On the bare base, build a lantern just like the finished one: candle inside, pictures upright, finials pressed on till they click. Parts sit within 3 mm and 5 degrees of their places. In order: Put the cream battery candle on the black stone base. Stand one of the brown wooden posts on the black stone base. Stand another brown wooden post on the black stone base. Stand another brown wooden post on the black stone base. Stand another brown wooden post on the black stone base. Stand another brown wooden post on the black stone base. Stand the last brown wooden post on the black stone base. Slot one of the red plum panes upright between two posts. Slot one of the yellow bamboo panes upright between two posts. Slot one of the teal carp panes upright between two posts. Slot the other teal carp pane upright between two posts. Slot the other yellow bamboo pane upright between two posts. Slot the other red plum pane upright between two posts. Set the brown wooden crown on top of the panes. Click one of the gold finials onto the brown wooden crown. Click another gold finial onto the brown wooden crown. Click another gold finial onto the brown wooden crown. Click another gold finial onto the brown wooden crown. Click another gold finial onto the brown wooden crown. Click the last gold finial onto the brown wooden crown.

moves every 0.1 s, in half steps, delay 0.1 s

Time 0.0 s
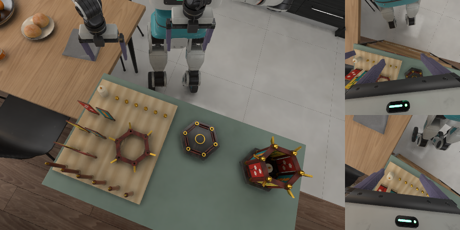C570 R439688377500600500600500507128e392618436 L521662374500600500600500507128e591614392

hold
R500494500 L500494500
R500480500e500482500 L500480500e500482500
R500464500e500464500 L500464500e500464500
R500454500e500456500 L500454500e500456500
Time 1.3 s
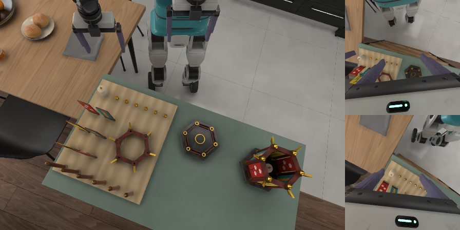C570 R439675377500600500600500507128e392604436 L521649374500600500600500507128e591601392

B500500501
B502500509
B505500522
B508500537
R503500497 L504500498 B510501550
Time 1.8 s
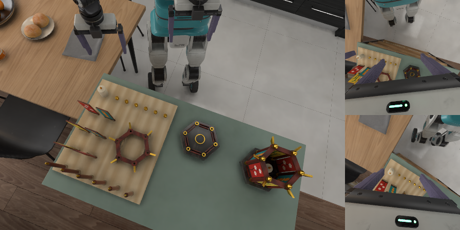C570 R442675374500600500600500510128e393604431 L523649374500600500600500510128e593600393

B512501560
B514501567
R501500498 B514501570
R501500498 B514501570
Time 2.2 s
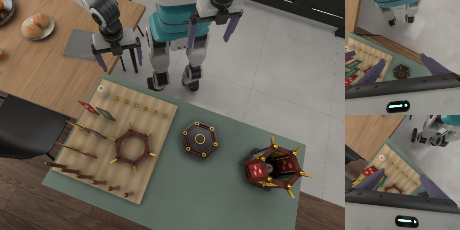C570 R461675356500600500596500527128e403604404 L541649371500600500596500527128e607600402

B514501567
B512500561
B510500551
B508500539
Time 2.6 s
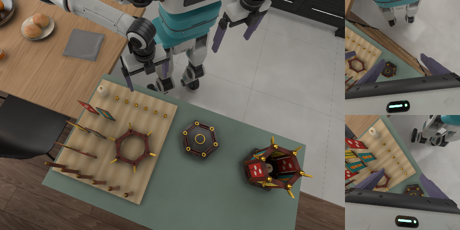C570 R487675340500600500589500546128e420604375 L562649371500600500588500547128e619600416

B505500525
R497500500 B503500510
R496500502 L497500500 B505500494
B512500477
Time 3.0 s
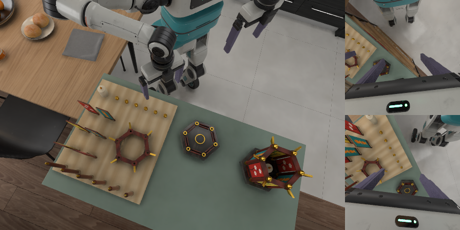C570 R498675335500600500584500554128e428604364 L570649372500600500584500554128e623600421

R498502499 L498502496 B521500462
L500502494 B529499449
R498500499 B534498439
B537498434
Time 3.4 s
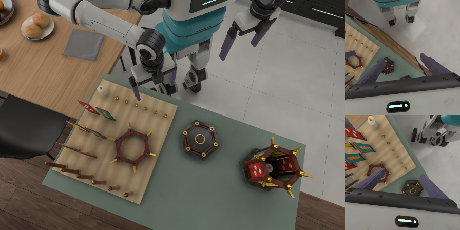C570 R489675332500600500590500544128e423605368 L565649361500600500589500545128e623600404

L497500500 B538498433
B536498437
B531498445
B523498457
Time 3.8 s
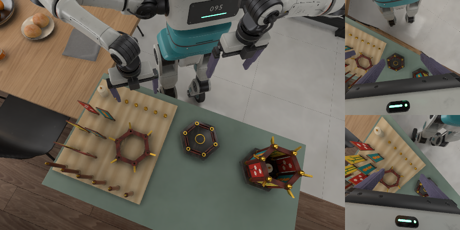C570 R474675328500600500596500528128e415605376 L554649342500600500596500528128e618600370

B515499472
R502498501 L502498504 B506500488
hold
hold
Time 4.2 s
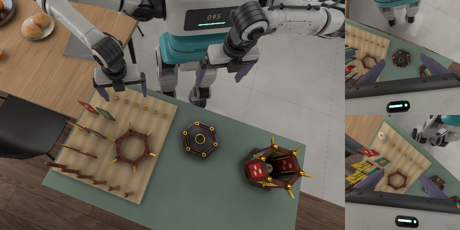C570 R464675326500600500599500516128e412605380 L545649331500600500599500516128e614600355

R500500500
hold
L501500498
hold
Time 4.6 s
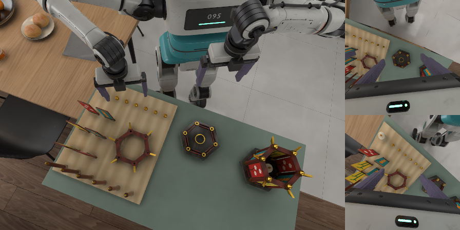C570 R465675326500600500599500516128e412604380 L546649331500600500599500517128e614600356

hold
hold
L510500506
L522500517
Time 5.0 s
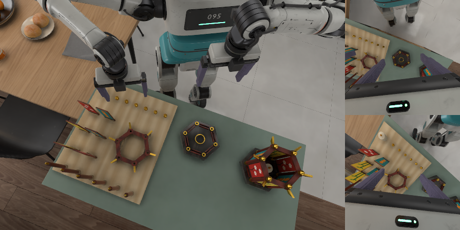C570 R465675326500600500599500516128e412604380 L546649331500600500599500517128e614600356

L543500533
L564500545e568498525
L577500555e582484546
L583500560e586488554
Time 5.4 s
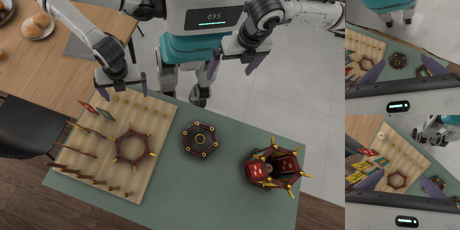C570 R465675326500600500599500516128e412604380 L557649339500600499599500517128e625601359

L586500562e586504554
L586498562e582514556
L586498562e578518560
L588500564
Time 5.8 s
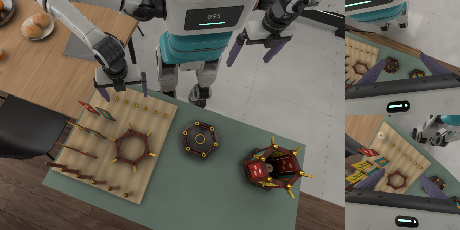C570 R465675326500600500599500516128e412605380 L576649353499600499599501517128e644600372

L588500564
L585498561
L579498559
L570500551
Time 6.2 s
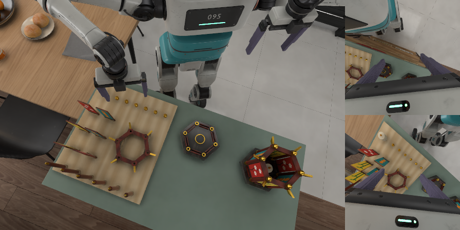C570 R465674326500600500599500516128e412605380 L594649367499600499599501517128e660607387

L551500536
L531498522
L515498510
hold
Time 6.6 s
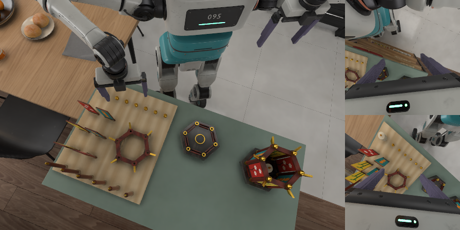C570 R465674326500600500599500516128e412605380 L604649374500600499599501517128e667613399

hold
hold
hold
R497500500500502500500
R489500501500508503500e499494507
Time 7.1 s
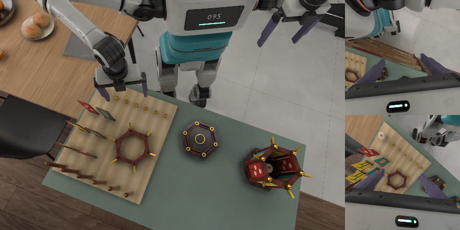C570 R465675326500600500599500516128e412604380 L604649374500600500599500517128e668613399

R482502503499514504500e501492511
R476502503498518506500e498492517
R469502505498522506500e498492520
R461502508498528509500e499488526
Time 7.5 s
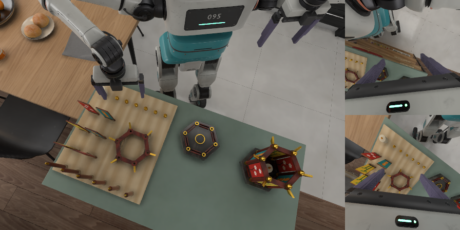C570 R461675327497600499600503507128e412603382 L604649374500600500599500517128e668613399

R454504510498534509500e499488531
R451504513496538507500e500488537
R446504516496540507500e498490541
R442506521495544509500e499492544
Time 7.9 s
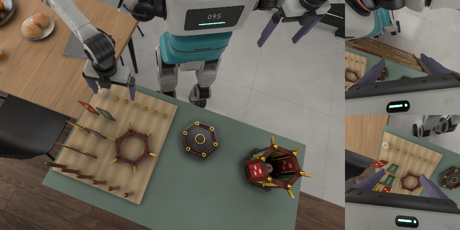C570 R451676329492600498598508482128e411601389 L604649374500600500599500517128e668613399

R441508525495548506500e497496548
R442510529495550506500e496500550
R444512533495550503500e498504551
R449516537496550502500e496510553
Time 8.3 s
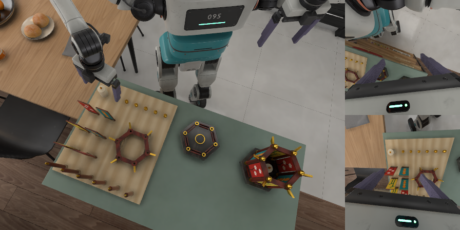C570 R438677334487599498585510447128e410601400 L604649374500600500599500517128e668613399

R453518538494552500500e496514553
R459522541496550499500e496520553
R467526540495548496500e497524548
R474530539497546495500e497528546
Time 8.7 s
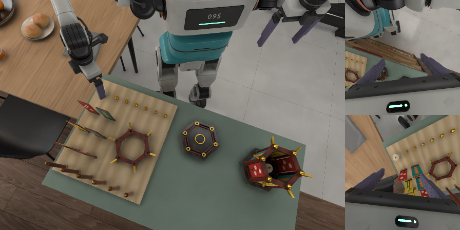C570 R428682342487599499558506419128e409604413 L604649374500600500599500517128e668613399

R481530537498542493500e497530540
R489530533499538492500e497530537
R493528529499534492500e498530533
R497528524498530493500e499530528
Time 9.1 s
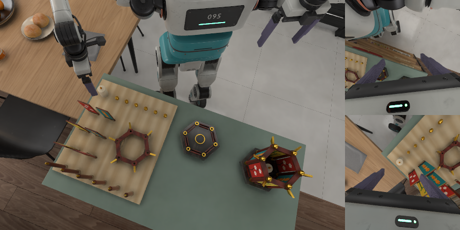C570 R424688350493600500528502404128e409611422 L604649374500600500599500517128e668613399

R501524520500526494500e499526523
R502520515500520494500e500520516
R504516511500514494500e501514514
R503510508501510496500e499512507
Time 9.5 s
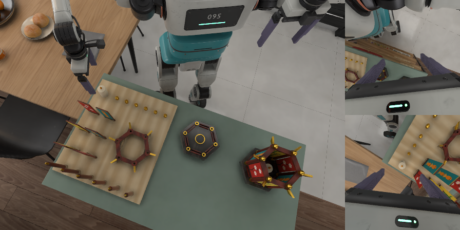C570 R423694355498600500508500400128e409616428 L604649374500600500599500517128e668613399

hold
R500502500
hold
hold
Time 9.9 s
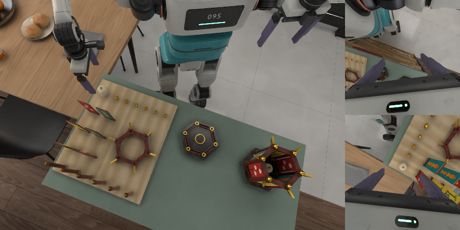C570 R424695356500600500504500400128e409618429 L604649374500600500599500517128e668613399

R500488500500500500493
R503478500500500500486
R501484498
R503502497500500500465
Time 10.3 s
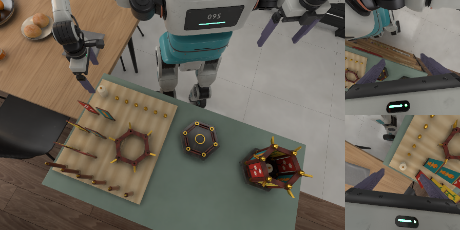C570 R424694356500600500504500400128e409618429 L604649374500600500599500517128e668613399

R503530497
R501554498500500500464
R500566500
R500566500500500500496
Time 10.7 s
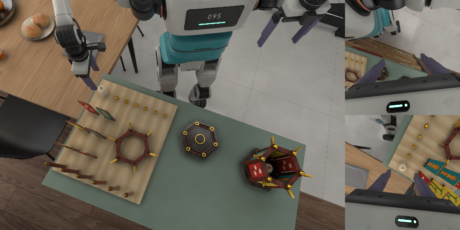C570 R424699356500600501504501400072e408618427 L604649374500600500599500517128e668613399

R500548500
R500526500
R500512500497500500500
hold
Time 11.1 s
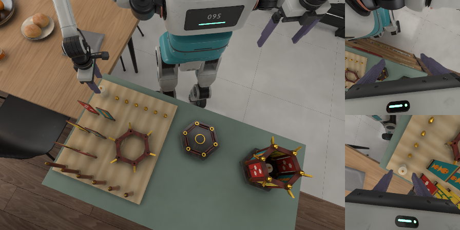C570 R424709355500600501504501400068e407618424 L604649374500600500599500517128e668613399

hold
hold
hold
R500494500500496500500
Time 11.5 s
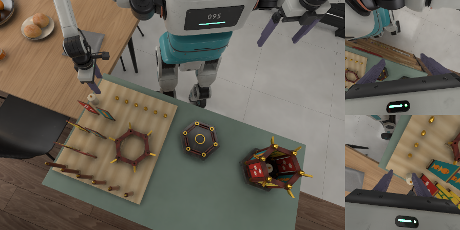C570 R424710356500600500504500400068e407618425 L604649374500600500599500517128e668613399

R500490500500492500500e500508503
R497488497500484500500
R497488495500476500500
R492488491500470500500
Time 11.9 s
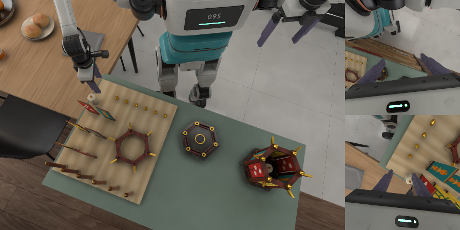C570 R424708355500600500511500401068e407619425 L604649374500600500599500517128e668613399

R489488488500466500500
R486492485500466500500
R486494485500466500500
R486496485502466501500
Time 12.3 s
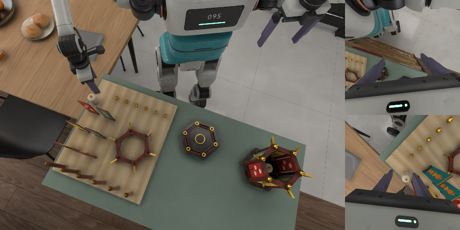C570 R422706353500600500535500406068e407619424 L604649374500600500599500517128e668613399

R486498485502466501500
R486500482500466500500
R486500482500464500500
R485500484500466500500e494512489
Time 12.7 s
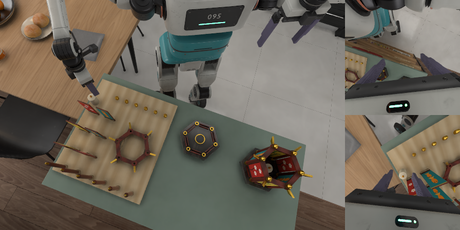C570 R419705349500600500558500419068e405621421 L604649374500600500599500517128e668613399

R486502485500466500500e494514492
R486506485499466502500
R488510487499466502500
R492512491500470500500
